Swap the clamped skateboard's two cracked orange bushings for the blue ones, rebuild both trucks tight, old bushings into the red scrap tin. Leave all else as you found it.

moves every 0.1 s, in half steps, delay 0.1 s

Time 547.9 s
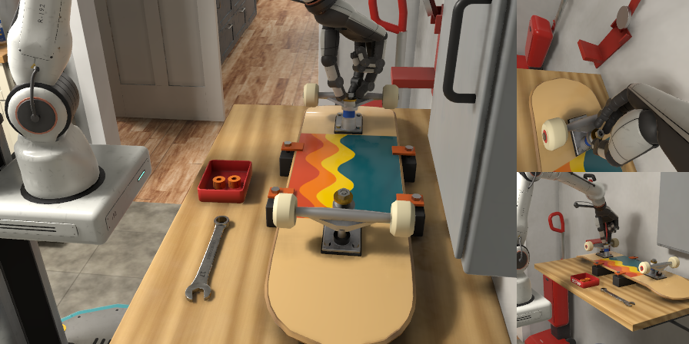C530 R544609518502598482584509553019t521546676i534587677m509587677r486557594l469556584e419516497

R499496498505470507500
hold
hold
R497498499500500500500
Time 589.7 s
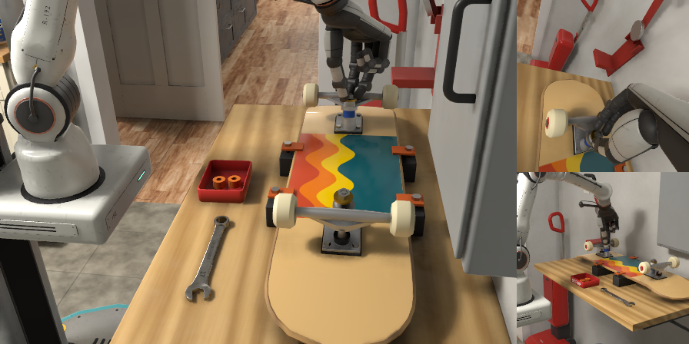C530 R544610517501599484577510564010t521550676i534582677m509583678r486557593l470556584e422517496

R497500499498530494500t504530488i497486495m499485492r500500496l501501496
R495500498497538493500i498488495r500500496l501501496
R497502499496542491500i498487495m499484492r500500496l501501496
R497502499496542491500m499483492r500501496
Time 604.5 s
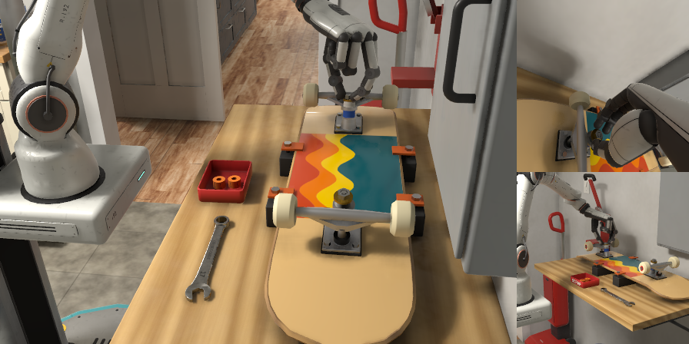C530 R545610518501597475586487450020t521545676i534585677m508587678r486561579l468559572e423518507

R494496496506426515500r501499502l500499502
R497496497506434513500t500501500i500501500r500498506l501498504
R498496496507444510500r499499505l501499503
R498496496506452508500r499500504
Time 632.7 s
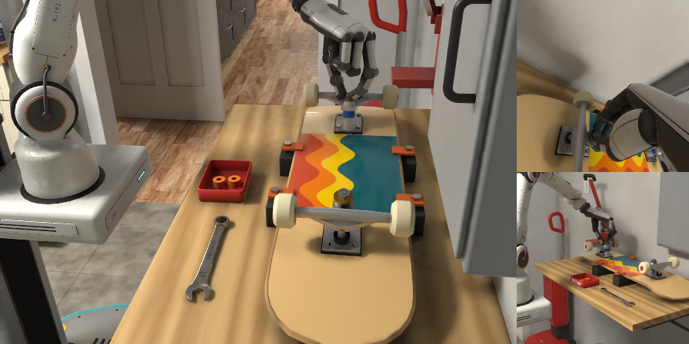C530 R544610518501597477580485442006t518553676i534581678m508580677r486558587l470557578e423519508

R503502501495584483500
R503504501496580486500t512520494m499491496l501500499
R503506501496562491500t514521493i498492497r500500499
R502508499498540494500t509521493l501500499
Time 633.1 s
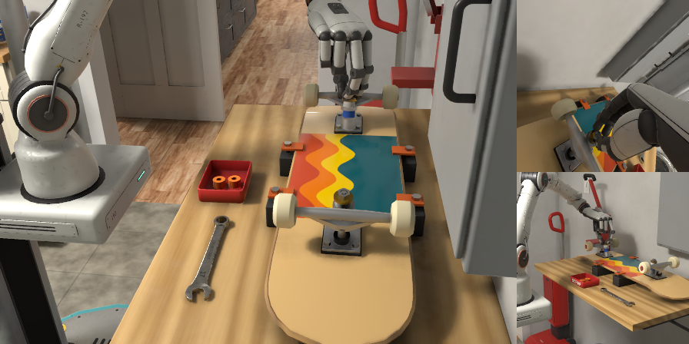C530 R544609518499597475531476408005t514554676i534580677m508580678r486559585l469557577e440529518

R500510496499518498500t508513496i498494498m501500500
hold
hold
hold
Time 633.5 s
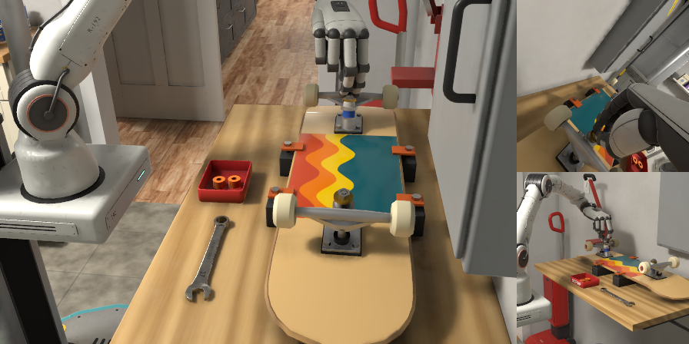C530 R544609519498597474513475404000t521563673i533576676m508575675r486559584l469557576e445534521

R501512493499496503500t501507497i499497499m500499499l500500501
R501510493499492503500t501502499i499500500m500502500r500500502l501500502
R501508493500488504500t500491502i500506502m500508502r500501505l501499506
R499508494501480506500t500484503i501511502m501512503r500500506
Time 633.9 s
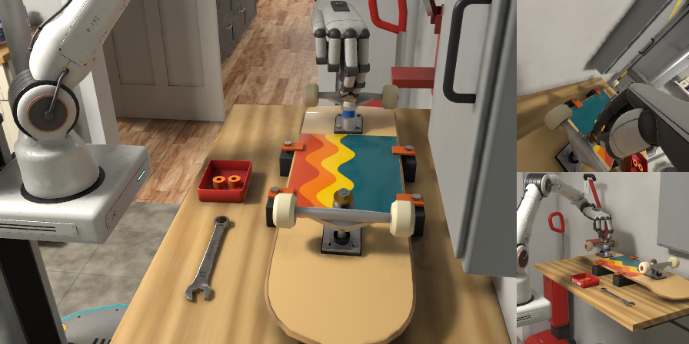C530 R544609519498596474517474405000t521562673i533576676m508575675r486559586l470557578e445534521

R499508494502456510500t500483503i501512502m501511503l500499506
R496508495504432514500t501482504r500500503l500500502
R492510497505422515500t501481504i500502500r500499502l500499502
R492510497503420516500t500481504i500499500r500499502
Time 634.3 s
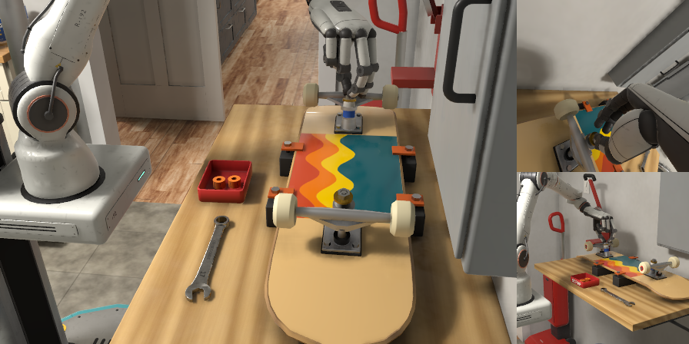C530 R545608518499597475559480421015t522551675i533588678m509587678r486559592l469556584e432523514

R492510497503420516500t499484504
R497496497506420515500t500501500r500499501
R495494498506424513500t500507499
R497496497506428513500t500508499
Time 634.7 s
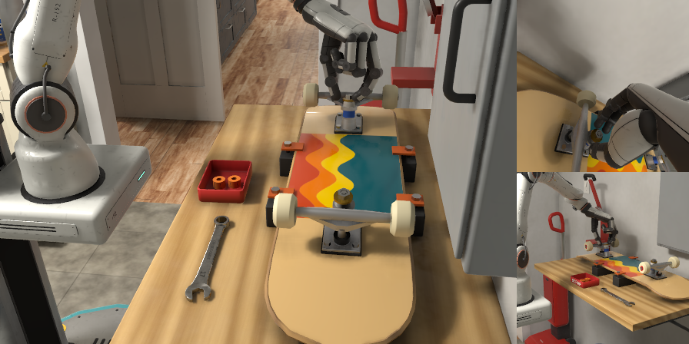C530 R544610518501597476594491467025t522541677i533587678m509587678r486557594l469555585e419516504

R497496497507438510500t500505499
R498496496506446508500
R498496496506454508500
R498496496506456508500
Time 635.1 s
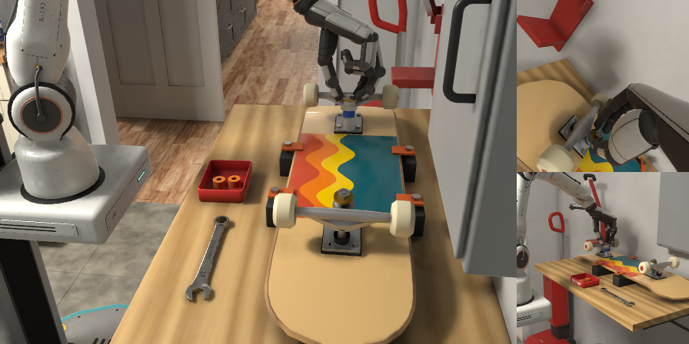C530 R544610518501598478600499504020t522546676i533587678m509587678r486557594l469555585e415515500

R499494498505456507500
R499496498503458507500
R501496497503458507500
R501496497506458508500
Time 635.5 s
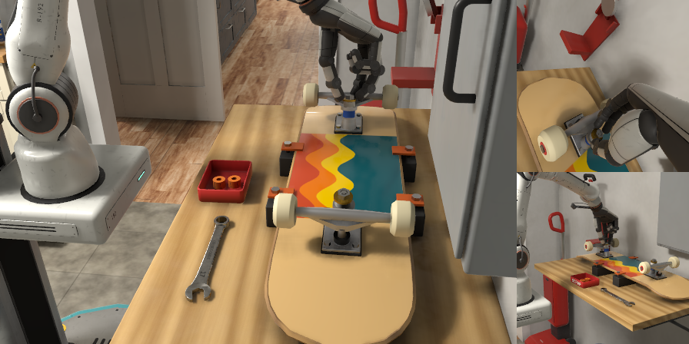C530 R544610517502598480592506539020t522546676i533587678m509587678r486557594l469555585e416515498

R499496498506456508500
R499498498504452509500
R499496498504454509500
R499496498505470507500
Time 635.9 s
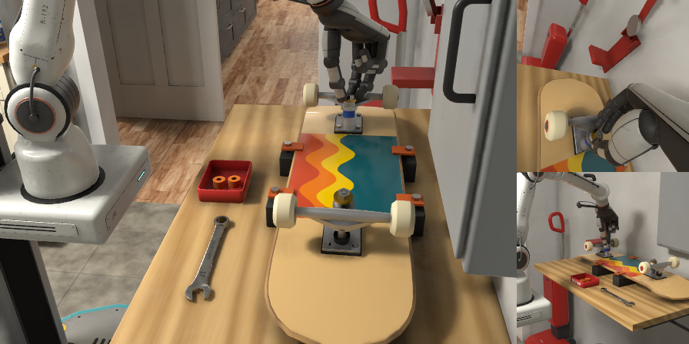C530 R544610517501598482576511564020t522546676i533586678m509587678r486557594l469555585e420516497

hold
hold
hold
Rt500504500i500496500m500495500
hold
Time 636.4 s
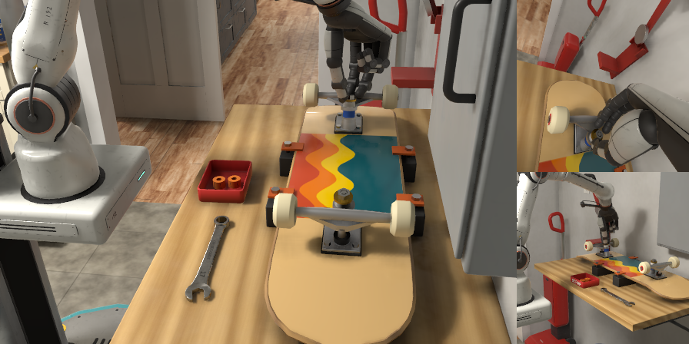C530 R544610517501599484570511570020t522546676i533586678m509587678r486557594l469555585e424517496

Ri500496500m500495500
Rt499503500i500496500m500500499
R497498499t499504500i500496500m500500499
Rt500505498i500498499m500496498l501500499
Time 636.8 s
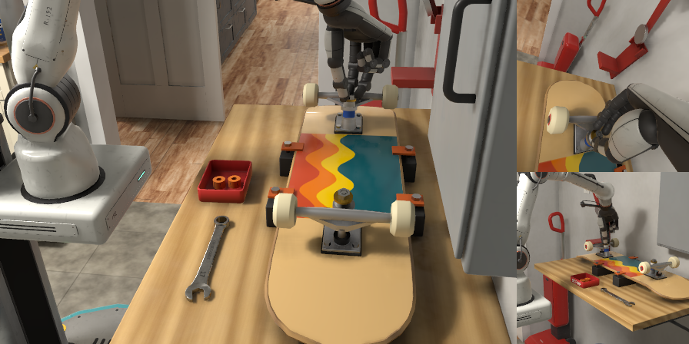C530 R544610517501599484570511570012t522550677i534582678m509584678r486557594l469555585e424518496

Rt502517494i498493497m499489496r500501496l501501497
Rt503523492i498490496m499486495r500500496l501501496
R497500499500502500500r500500496l501501496
R497502499499506498500t503523492i498490496m499486494r500500496l501501496
R497502499499510498500t503526490i497489496m499484493r500500496
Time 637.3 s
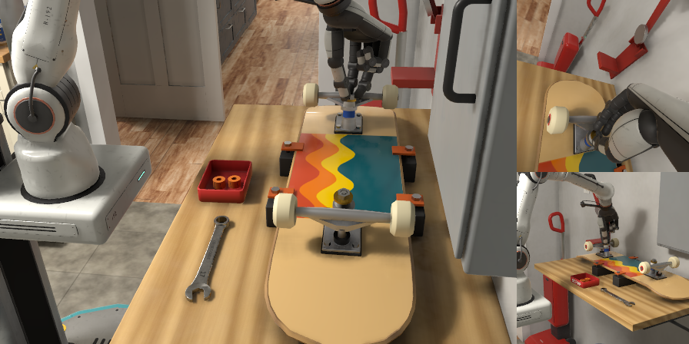C530 R544610517501599484571511570008t522552676i534580677m509583678r486557589l470556580e423517496

R497502499499516498500t504529488i497488495m499483492r500501496l500501497
R497502499499514498500t504531487i497487495m499482491r500501496l500501497
R499504498499510498500t505530488r500501496l500501497
R499510498497512499500t504521491i498490496m500488494r499501496l500501497
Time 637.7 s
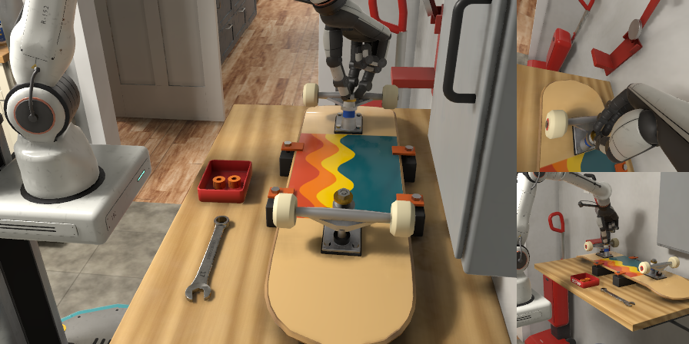C530 R544609517501599484577509563000t521562672i532575676m508577676r486558584l470558576e421516496

R498512496498520496500l500501497
R497514497498526494500r499502498l500501498
R497514497498528494500
R497516497498528496500
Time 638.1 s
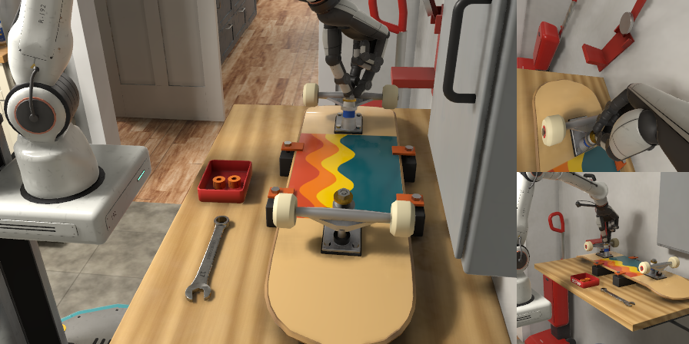C530 R544609518502598482586507550000t520561673i532574675m508577677r486560580l469559573e418515497

R496516495498528496500r500502499
R496516495498528494500
R496516495498528494500
R496516495498528496500
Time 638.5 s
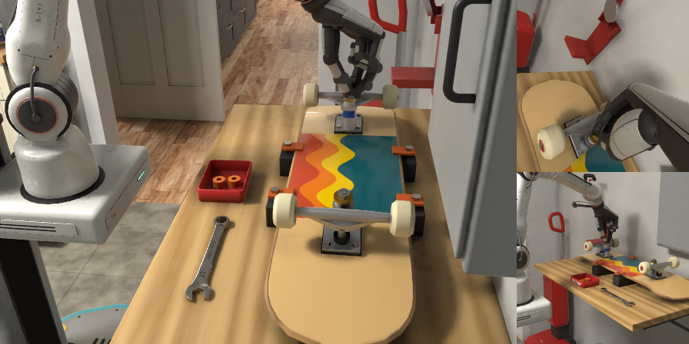C530 R544609518503598482595504532000t518561673i532574675m508578677r486561580l469559572e415515498

R498516494498528496500
R498516494498528494500
R498516494498530494500
R498516494498530496500
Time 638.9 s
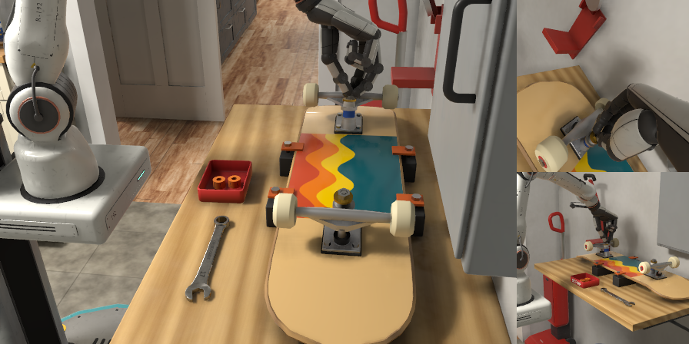C530 R544609518503598481599500515000t516562673i532574675m509579677r486561580l469559572e414514499

R497516493498528496500
R497516493497528497500
R498516494496530495500
R498514494498530494500
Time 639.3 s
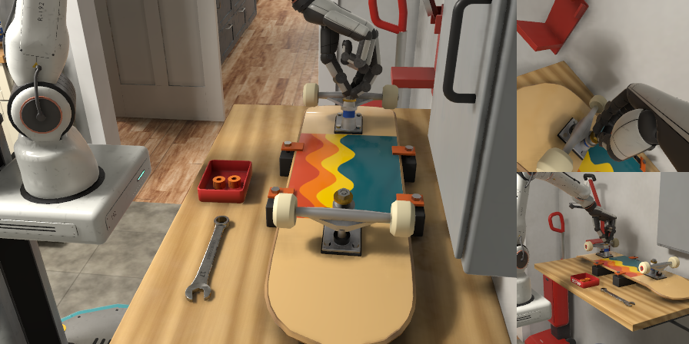C530 R544609518503598479600496492000t515562672i533574675m508577677r486561580l469559572e415515501

R497514493498528494500
R499514492498528496500
R499514492498530496500
R499514492498524496500
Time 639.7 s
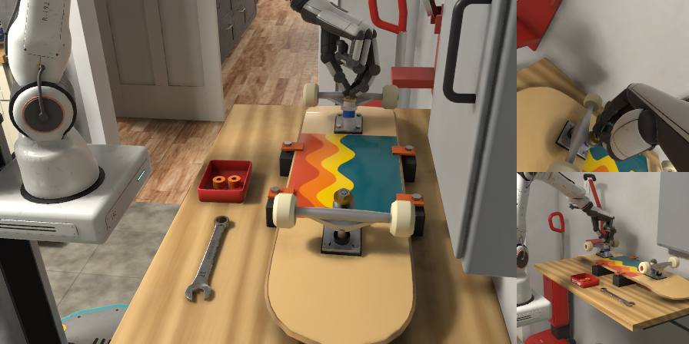C530 R544609518503598478596491474000t515563672i533573675m508578677r486561580l469559572e416515503

hold
hold
hold
R496510491499498503500t510517493i498495498m500489494r500499501l500500501
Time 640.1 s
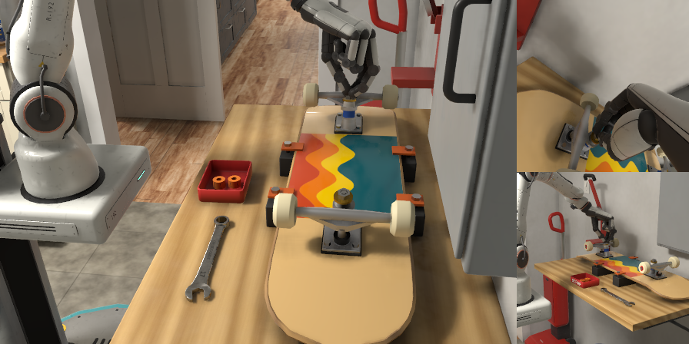C530 R544609519503597478593489465000t514563672i533573675m508578677r486561580l469559572e418516504

R496508491500494504500t508503499i500503500m500497497r500500504l502497503
R496508491500490504500t507488503i501511502m500505500r500495508l502497508
R499506492502482504500t506483505i501513503m500508501r500498507l501497510
R498508494501468508500t505480506i501513504
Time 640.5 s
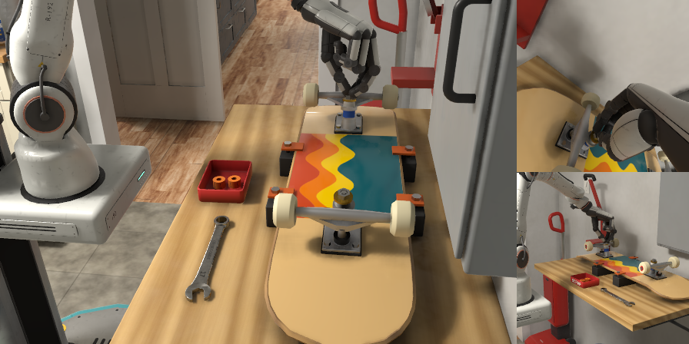C530 R544609518502597478595491470000t517562672i533576675m509580676r486559584l470556576e417516503

R496510495502458510500t504480506i500506502r500500503l500500504
R494512496502472506500t503479505i500501500r500500503
R498498496502490499500t500496500i500499499r500500503
Rt499504499r500500503
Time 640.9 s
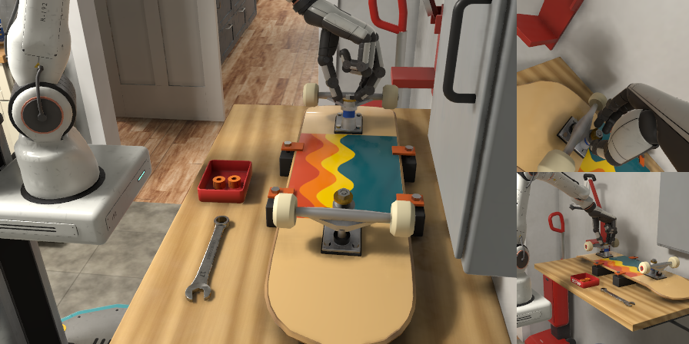C530 R544610518502598479600497493025t523541678i534588679m509587678r486558590l469556584e415515501

Rt498506499
Rt499506499i500498500m500498500r500499502
Rt499506499i500496500m500495500
Rt500506500i500496500
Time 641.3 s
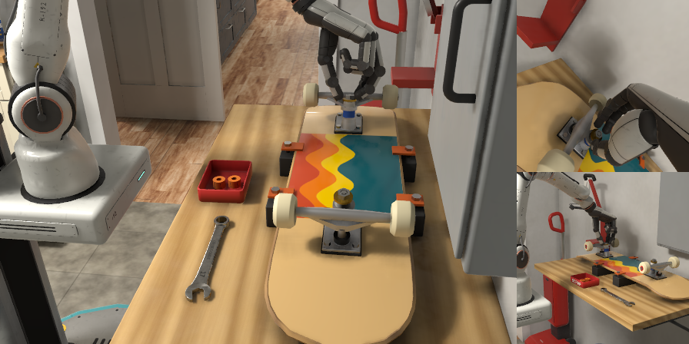C530 R544610518502598479600496493019t521546677i534586678m509586678r486557594l470556584e415515501

Ri500495500m500495500
Rt500499500i500495500m500495500
Rt500505498i499498499m500498499
Rt501508498i499498499m500497498r500500498l501500498
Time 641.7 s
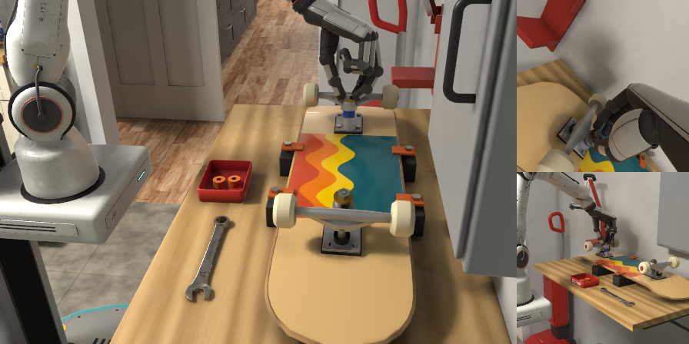C530 R544610518502598479600496493011t521549676i534582678m509581679r486557594l470556584e415515501

R497502497500502500500t501510498i499496499m500496498r500500496l501500497
R497502499499508498500i499495499m500495498l500501497
R497504499499514498500t501510497i499494498m500494497r500501497l500501497
R497504497501518497500t501511497m500493497r500501497
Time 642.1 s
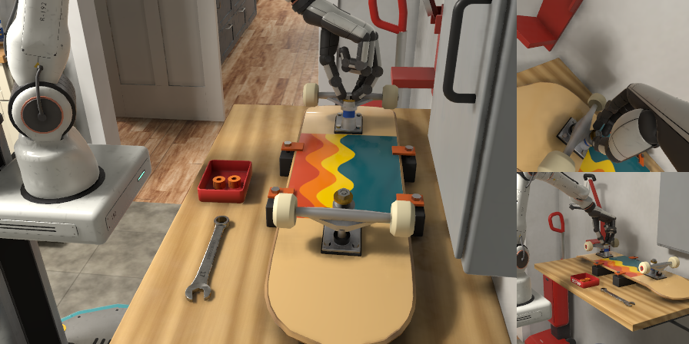C530 R544610518502598479599495490009t521551677i534582678m509582678r486557590l470556581e415515501

R498506496500522496500t502512497
R497506497498526494500t502513496i499494498m499492496r499501498l500500499
R497506497498528494500
R498506496498530494500t504514496m499490496r500501498l500500499
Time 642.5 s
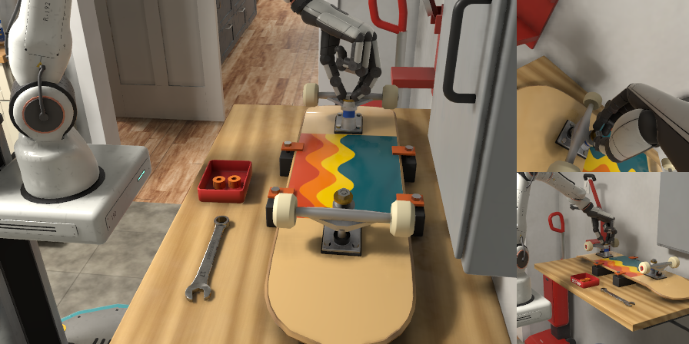C530 R544610518503597478595491471008t519552676i534581678m509582678r486558587l469557579e417516503

R498506496498530494500t505515496i498493498l501500499
R498506496498530496500t506516495m500489495l501500499
R498506496498530496500
R498506496498530496500t508518494i498492497m499488494r499500498l500501499
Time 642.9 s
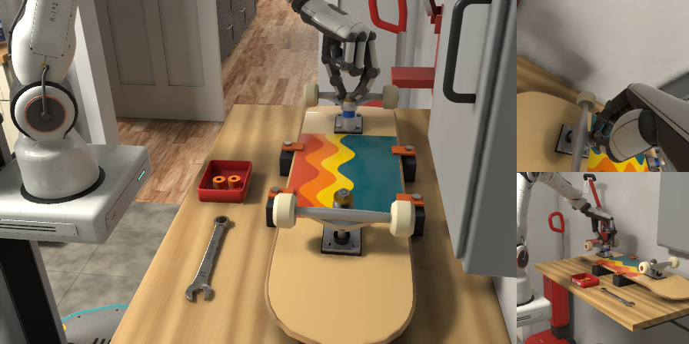C530 R544610518502597477587487453008t518552676i534581678m509582679r486559586l470557578e420517506

R497506499498530494500
R497506499498528494500t509520493m498486493r500501498l500500499
R500506500499528494500t509520493i498490496m500489495l501500499
R502506499500530496500
